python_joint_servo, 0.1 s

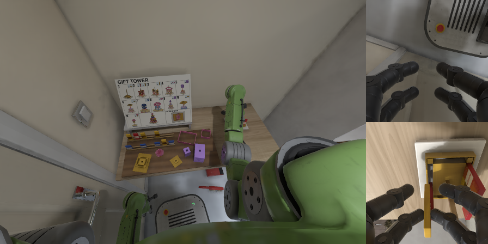R joints 24 2 58 49 111 127 112, 495 -489 960, -6 -40 -92, 99 -13 -1, 30, tips 18 -23 147, 18 23 147, -18 10 147, -18 -10 147. L joints -4 -53 32 89 23 -82 39, 196 190 678, 0 0 -100, -98 -20 0, 21, tips 18 18 146, 18 -18 147, -18 -18 147, -18 18 147. Torso joints 758. Base. Head -14 53. Camera 104 -19 1596, 58 -14 -80, -24 -97 0
right.servo_j([0.418, 0.038, 1.016, 0.854, 1.942, 2.222, 1.949])
right.gripper.move(0.030)
right.move_thumb(0.018, -0.023, 0.147)
right.move_index(0.018, 0.023, 0.147)
right.move_middle(-0.018, 0.010, 0.147)
right.move_ring(-0.018, -0.010, 0.147)
left.servo_j([-0.065, -0.917, 0.565, 1.559, 0.406, -1.427, 0.673])
left.gripper.move(0.021)
left.move_thumb(0.018, 0.018, 0.146)
left.move_index(0.018, -0.018, 0.147)
left.move_middle(-0.018, -0.018, 0.147)
left.move_ring(-0.018, 0.018, 0.147)
torso.move(0.758)
base.move(0.000, 0.000, 0.000)
head.move(-0.242, 0.930)

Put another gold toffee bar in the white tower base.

right.servo_j([0.423, 0.062, 0.961, 0.860, 1.979, 2.166, 1.986])
right.move_thumb(0.018, -0.024, 0.147)
right.move_middle(-0.018, 0.002, 0.143)
right.move_ring(-0.018, -0.003, 0.144)
